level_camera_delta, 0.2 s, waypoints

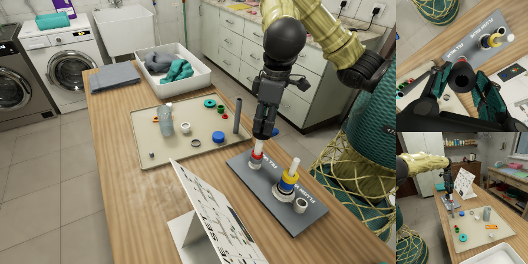R 180 400 478, 0 100 0, -42 0 -91, 54. Camera 612, -2 67 74, 100 3 0

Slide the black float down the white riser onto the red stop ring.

R500515500500500500490
